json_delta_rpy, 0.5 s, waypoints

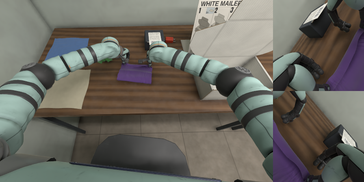R 617 -15 22, 0 0 -100, 99 16 0, 23, tips 13 21 104, 18 57 106, 3 57 105. L 621 128 22, 0 0 -100, -96 29 0, 22, tips 13 -22 104, 17 -57 105, 4 -56 105. Base. Head 6 54. Camera 132 8 565, 47 6 -88, 10 -100 -1

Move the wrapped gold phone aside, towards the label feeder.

{"right": {"position": {"x": 3.7, "y": -0.9, "z": 29.6}, "rotation": {"roll": 0.0, "pitch": 0.3, "yaw": 0.0}, "thumb": {"thumb_x": 0.0, "thumb_y": 0.1, "thumb_z": 0.1}, "index": {"index_x": -0.6, "index_y": 0.2, "index_z": -0.3}, "middle": {"middle_x": 0.0, "middle_y": -0.1, "middle_z": 0.0}}, "left": {"position": {"x": 3.3, "y": -2.1, "z": 26.5}, "grip": 0.77, "thumb": {"thumb_x": -0.1, "thumb_y": 22.2, "thumb_z": 0.1}, "index": {"index_x": 0.0, "index_y": -22.8, "index_z": 0.1}, "middle": {"middle_x": 0.0, "middle_y": -22.8, "middle_z": 0.1}}, "base": {"forward": -0.1, "left": 0.1, "turn_left": 0.0}, "head": {"pan": 0.6, "tilt": -0.2}}
